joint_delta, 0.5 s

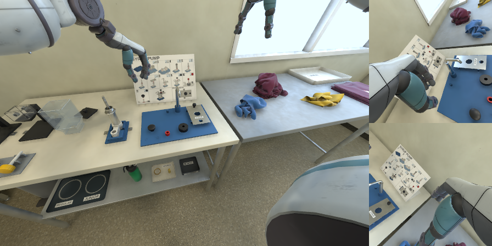R joints 40 100 20 97 98 -82 10, 600 -620 412, 0 0 -100, 100 0 0, 119, tips 21 -14 152, 30 130 154, 6 130 155. L joints 138 18 -96 81 108 -55 -2, 784 -168 259, -1 1 -100, -42 91 1, 28, tips 21 -33 153, 34 -82 155, 9 -82 154. Torso joints 391. Base. Camera 220 -44 479, 62 -40 -68, -54 -84 0

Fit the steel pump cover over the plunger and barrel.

R501498499501499500500500t500500500 L496377487440471532570500t500500500i500500500m500500500 T501 B500500500
